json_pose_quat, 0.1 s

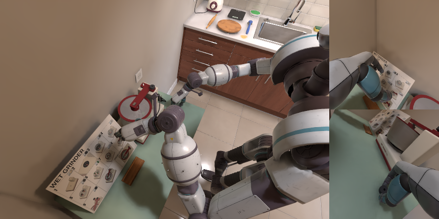R 510 -247 21, 1 -1 -100, 73 69 0, 13, tips 21 34 153, 24 80 155, 9 54 82. L 636 213 364, 49 -30 -82, -55 -84 -2, 45, tips 21 -13 153, 21 -103 155, 9 -54 93. Base. Camera 384 512 1030, 16 -56 -81, -94 -34 4
{"right": {"position": [0.510, -0.247, 0.021], "rotation": [0.006, 0.397, 0.918, -0.003], "gripper": 0.013, "thumb": [0.021, 0.034, 0.153], "index": [0.024, 0.080, 0.155], "middle": [0.009, 0.054, 0.082]}, "left": {"position": [0.636, 0.213, 0.364], "rotation": [0.076, 0.913, -0.277, 0.291], "gripper": 0.045, "thumb": [0.021, -0.013, 0.153], "index": [0.021, -0.103, 0.155], "middle": [0.009, -0.054, 0.093]}, "base": [0.000, 0.000, 0.000]}

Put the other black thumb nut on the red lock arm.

{"right": {"position": [0.509, -0.247, 0.017], "rotation": [0.003, 0.396, 0.918, -0.007], "gripper": 0.000, "thumb": [0.023, 0.052, 0.148], "index": [0.026, 0.062, 0.150], "middle": [0.009, 0.055, 0.079]}, "left": {"position": [0.636, 0.213, 0.365], "thumb": [0.022, -0.013, 0.153], "index": [0.022, -0.102, 0.155]}}
